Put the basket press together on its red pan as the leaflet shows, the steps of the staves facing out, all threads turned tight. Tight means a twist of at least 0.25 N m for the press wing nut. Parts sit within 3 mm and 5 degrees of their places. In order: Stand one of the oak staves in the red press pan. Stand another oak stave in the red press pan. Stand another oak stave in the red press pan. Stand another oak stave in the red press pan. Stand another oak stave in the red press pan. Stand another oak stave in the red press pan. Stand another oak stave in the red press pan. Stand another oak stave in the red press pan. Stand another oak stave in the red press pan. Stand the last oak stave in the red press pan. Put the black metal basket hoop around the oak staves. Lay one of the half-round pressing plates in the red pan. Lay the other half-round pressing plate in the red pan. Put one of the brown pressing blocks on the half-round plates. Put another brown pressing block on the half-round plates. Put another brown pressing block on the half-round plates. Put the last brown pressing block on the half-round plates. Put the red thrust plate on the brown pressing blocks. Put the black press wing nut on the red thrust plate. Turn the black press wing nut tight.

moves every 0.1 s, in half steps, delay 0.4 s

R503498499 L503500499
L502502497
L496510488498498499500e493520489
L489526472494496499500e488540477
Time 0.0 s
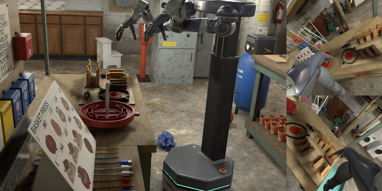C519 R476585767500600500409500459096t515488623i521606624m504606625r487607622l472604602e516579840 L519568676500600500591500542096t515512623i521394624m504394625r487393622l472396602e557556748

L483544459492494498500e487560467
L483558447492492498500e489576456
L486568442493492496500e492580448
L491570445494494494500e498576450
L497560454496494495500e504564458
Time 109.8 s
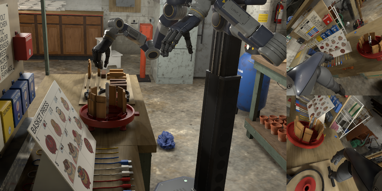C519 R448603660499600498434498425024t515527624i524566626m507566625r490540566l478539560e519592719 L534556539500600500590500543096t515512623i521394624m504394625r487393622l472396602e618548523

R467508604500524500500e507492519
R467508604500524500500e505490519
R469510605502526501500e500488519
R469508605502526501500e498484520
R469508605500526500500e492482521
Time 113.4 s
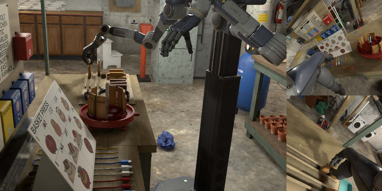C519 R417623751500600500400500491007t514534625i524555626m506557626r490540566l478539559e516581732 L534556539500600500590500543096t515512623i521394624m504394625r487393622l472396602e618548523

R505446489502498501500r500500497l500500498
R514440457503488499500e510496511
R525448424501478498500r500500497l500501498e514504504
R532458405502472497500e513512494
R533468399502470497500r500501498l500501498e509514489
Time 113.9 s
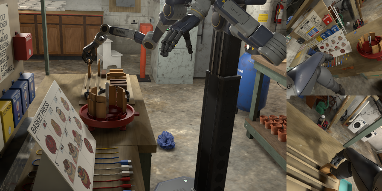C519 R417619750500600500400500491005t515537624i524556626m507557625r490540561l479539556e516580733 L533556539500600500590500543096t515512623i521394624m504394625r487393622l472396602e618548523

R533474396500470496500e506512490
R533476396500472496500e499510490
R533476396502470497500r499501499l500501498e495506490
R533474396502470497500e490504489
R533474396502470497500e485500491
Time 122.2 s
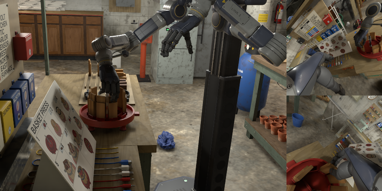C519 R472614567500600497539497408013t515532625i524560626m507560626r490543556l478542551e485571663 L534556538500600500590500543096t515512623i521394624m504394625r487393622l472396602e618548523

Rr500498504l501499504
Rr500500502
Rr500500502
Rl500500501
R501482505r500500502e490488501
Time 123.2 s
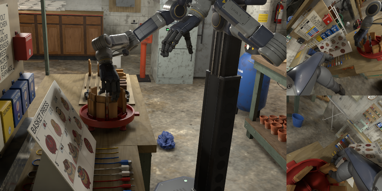C519 R472609567500600497539497408024t515527625i524566626m507566626r490540566l479539560e483569663 L534557538500600500590500543096t515512623i521394624m504394625r487393622l472396602e618548523

R486442585501522498500e486498569
R485464598501526498500
R482486606501526498500
R481502608501526498500
R482510606503528499500
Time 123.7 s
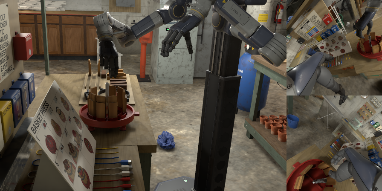C519 R469587581499600497526497404024t515527625i524566626m507566626r490540566l479539560e479566675 L534557538500600500590500543096t515512623i521394624m504394625r487393622l472396602e618548523

R482514606503528499500e538532579
R482516606500528500500e545530576
R482516606500528500500
R481516605503526499500
R481516605503526499500
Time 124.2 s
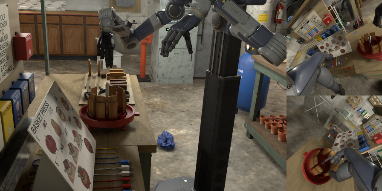C519 R463587610499600498500498400024t515527625i524566626m507566626r490540566l479539560e485575698 L534556538500600500590500543096t515512623i521394624m504394625r487393622l472396602e618548523

R482514604501528498500
R483514605501528498500
R482514606503528499500e557518537
R481514605502528501500e555514533
R481514605500526500500
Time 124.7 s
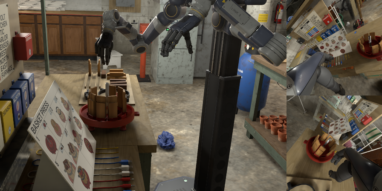C519 R457592638499600498474498404024t515527625i524566626m507566626r490540566l479539560e501584714 L534556539500600500590500543096t515512623i521394624m504394625r487393622l472396602e618548523

R483514605501526498500
R483516605503528499500
R481516605503528499500
R481514605501528498500e533502515
R482514604500528500500e527498517
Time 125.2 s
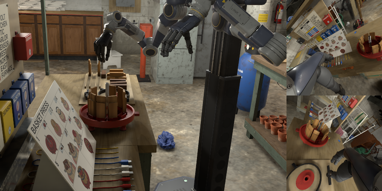C519 R451596667499600498450498414024t515527625i524566626m507566626r490540566l479539560e517589722 L534556539500600500590500543096t515512623i521394624m504394625r487393622l472396602e618548523

R482514606502528501500
R482514606502528501500
R482514604500528500500
R482514604501528498500
R483514605503528499500e506486520
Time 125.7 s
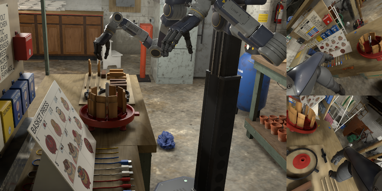C519 R445600695499600499429499430024t515527625i524566626m507566626r490540566l479539560e526591725 L534556539500600500590500543096t515512623i521394624m504394625r487393622l472396602e618548523

R482514606502528501500
R483514605500528500500
R482514604500528500500
R482514604502528501500
R482516604502528501500e491478523
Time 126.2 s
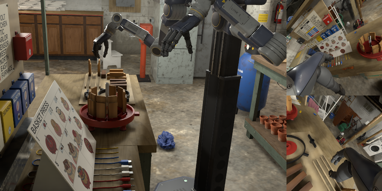C519 R440604724500600500413500451024t515527625i524566626m507566626r490540566l479539560e528588730 L533556539500600500590500543096t515512623i521394624m504394625r487393622l472396602e618548523

R483520602500528500500e490474524
R483522602500528500500
R486526589502524501500
R490532566503518499500
R494526541503510499500
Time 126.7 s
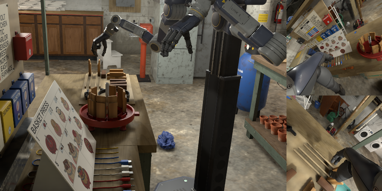C519 R434609753500600499403500476024t515527625i524566626m507566626r490540566l479539560e526583735 L533556539500600500590500543096t515512623i521394624m504394625r487393622l472396602e618548523

R498510515502504501500
R502500501
hold
hold
hold
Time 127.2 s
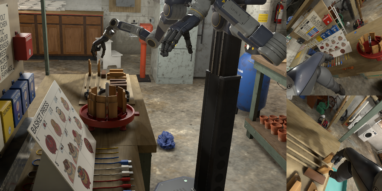C519 R430616768501600499401501490024t515527625i524566626m507566626r490540566l479539560e522579738 L533556539500600500590500543096t515512623i521394624m504394625r487393622l472396602e618548523

R501500498
R502500497
hold
hold
hold
R502514497t500506500i500493500m500494500
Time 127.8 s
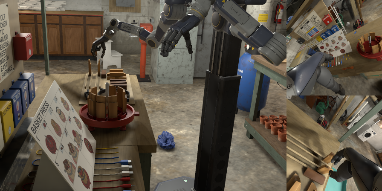C519 R430616768500600500400500490024t515527625i524566626m507566626r490540566l479539560e522579737 L533556539500600500590500543096t515512623i521394624m504394625r487393622l472396602e618548523

R502530497
R501534498t500506500i500493500m500494500
R502526501t500505499i500493499m500494499
R503516499t500505500i500493500m500494500
Rt500505500i500494500m500494500
Rt500501499i500498499m499499499
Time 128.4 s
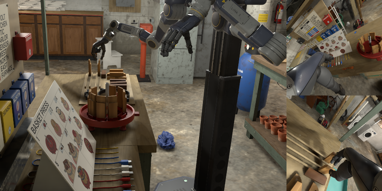C519 R431620767501600500400501490014t515532625i524560626m507561626r490540566l479539560e522581736 L534556539500600500590500543096t515512623i521394624m504394625r487393622l472396602e618548523

Rt501508497i499497498m499498498r500501499l500501499
Rt502514495i498494497m499495497r500500497l501500497
Rt502517494i498493497m500493497
Ri498492497r500500497l501500497
R503492499i498491497r500500497l501500497
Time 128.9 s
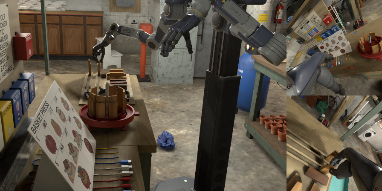C519 R431623767500600500400500490007t514533625i524555626m506556626r490540566l479539560e522581735 L534556539500600500590500543096t515512623i521394624m504394625r487393622l472396602e618548523

R504470498m499493497r500500497
R505442491502498501500t502515495r500500497l500500498
R508420475500490500500e506486518
R514410454499482497500r500500497l500501498e505482519
R520418433499476497500e504490512
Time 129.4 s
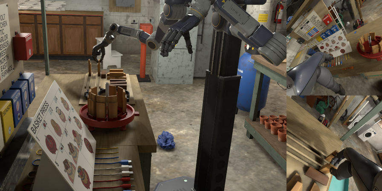C519 R431622767501600500401501490005t515536624i524555626m507556625r491540562l480539555e522581736 L533556539500600500590500543096t515512623i521394624m504394625r487393622l472396602e618548523

R523436416499470497500e503498502
R528454404499466495500r499501499l500501499e502504497
R529466398499462495500e500506493
R528478396498462496500e499510490
R528484396499462495500r500501499l500501499e496510488
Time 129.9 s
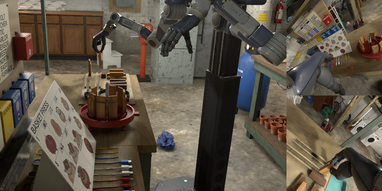C519 R434602756501600501403501476005t515535624i524555626m506556625r491540558l479540552e524579738 L534556539500600500590500543096t515512623i521394624m504394625r487393622l472396602e618548523

R528488396499462495500e493508489
R528488396500462496500e490508489
R527488397500462496500r500502499e484506488
R527486397500462496500e479504488
R529486398500462496500e477500488
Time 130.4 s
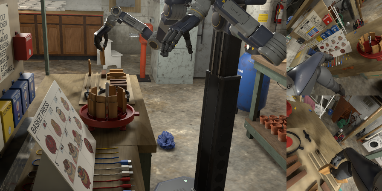C519 R441594728505600502417505444005t515535624i524555626m506556625r490541557l478541551e524581736 L533556539500600500590500543096t515512623i521394624m504394625r487393622l472396602e618548523

R529488398500462496500e471498490
R529486398499462497500e468496488
R529486398501464498500e462492489
R529486398502464497500e459476498
R529486398502464497500e453472497
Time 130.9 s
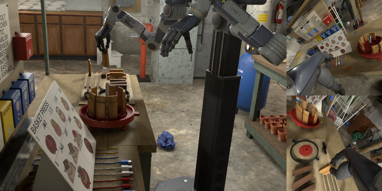C519 R449591700507600506442509419005t515535624i524555626m506556625r490543556l478542551e518582733 L533556539500600500590500543096t515512623i521394624m504394625r487393622l472396602e618548523

R528486400501464498500e447478484
R528488400501462498500e440482471
R528488400501462498500e437478462
R528486400503464499500
R531486399503464499500
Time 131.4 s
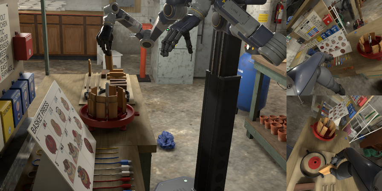C519 R457588673507599511474512404005t515535624i524555626m506556625r490543556l478542551e506577730 L534556539500600500590500543096t515512623i521394624m504394625r487393622l472396602e618548523

R530486401503464499500
R530488401503464499500
R530488401503464499500e443466424
R530486401503464499500e448462420
R528486400503464499500e455462412
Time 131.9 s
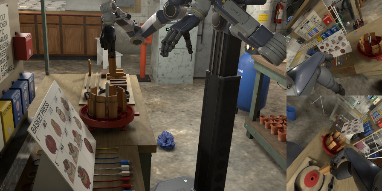C519 R465585645503599516509515402005t515535624i524555626m506556625r490543556l478542551e488570716 L533556539500600500590500543096t515512623i521394624m504394625r487393622l472396602e618548523

R528486400502462501500e463462403
R530486401502462501500e472462399
R530488401502464501500e482460395
R530488401502464501500e492458394
R529488403502464501500
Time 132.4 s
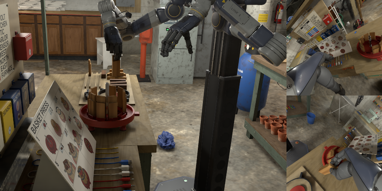C519 R472581617498598520542519411005t515535624i524555626m506556625r490543556l478542551e475560692 L534556539500600500590500543096t515512623i521394624m504394625r487393622l472396602e618548523

R529490403501464503500
R529496403501464503500
R528504407501464503500
R523520427501472503500
R515530453501480503500
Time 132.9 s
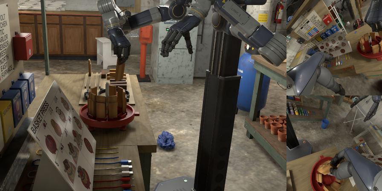C519 R480578589490597521570522432005t515535624i524555626m506556625r490543556l478542551e475549662 L534556538500600500590500543096t515512623i521394624m504394625r487393622l472396602e618548523

R507520481
R502506497
R500500504
hold
hold
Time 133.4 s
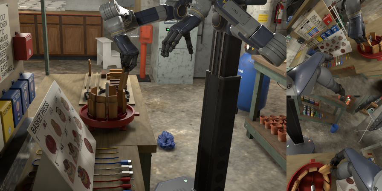C519 R486583569483597519585524453005t515535624i524555626m506556625r490543556l478542551e484543642 L534557538500600500590500543096t515512623i521394624m504394625r487393622l472396602e618548523

hold
R501498505
hold
hold
hold
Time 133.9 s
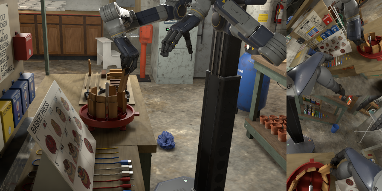C519 R486583569483597519585524453005t515535624i524555626m506556625r490543556l478542551e484543642 L534556538500600500590500543096t515512623i521394624m504394625r487393622l472396602e618548523

hold
R502498504
R501504505498502499500
R500516512497508498500
R500534512495510497500t501514495i498490496e490522524
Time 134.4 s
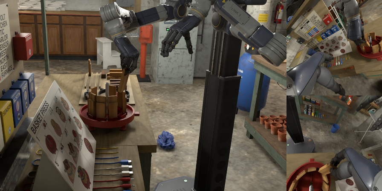C519 R486583569483597519585524453005t515535624i524555626m506556625r490543556l478542551e484543642 L534556538500600500590500543096t515512623i521394624m504394625r487393622l472396602e618548523

R500556507
R501570505
R502574504
R502570501
R501562503
R502542504
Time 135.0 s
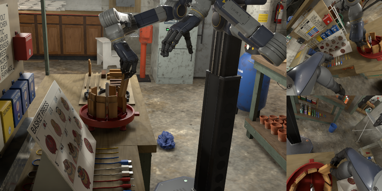C519 R485593570486597517583521448005t514535624i524554626m506556625r490543556l478542551e483551646 L534556539500600500590500543096t515512623i521394624m504394625r487393622l472396602e618548523

R502518504
hold
hold
hold
R501498503499502502500
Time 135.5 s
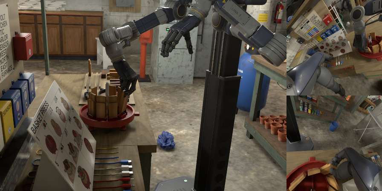C519 R486609570486597517583521448005t514535624i524554626m506556625r490543556l478542551e485557647 L534557538500600500590500543096t515512623i521394624m504394625r487393622l472396602e618548523

R501500503498506503500
R501504503498508503500
R501504503
R502504501t503515495m500492496
R502502497
R502502497497500501500
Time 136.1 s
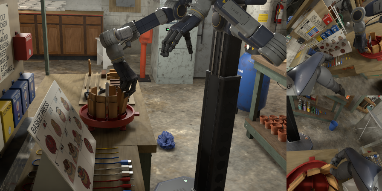C519 R486609570485597517581522446005t514535624i524554626m506556625r490543556l478542551e485558648 L534557538500600500590500543096t515512623i521394624m504394625r487393622l472396602e618548523

R499502502495500497500
R495502511492500493500
R492500514492500493500
R492502514492500493500
R493504512491500492500e493508519
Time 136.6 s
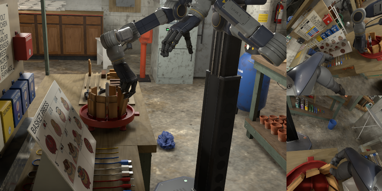C519 R486610569485598516580522444005t514535624i524554626m507556625r490543556l478542551e485559648 L534557538500600500590500543096t515512623i521394624m504394625r487393622l472396602e618548523

R493504512491502492500
R493502512491500492500
R494502513491500492500
R494502513492500493500
R493502512492500493500
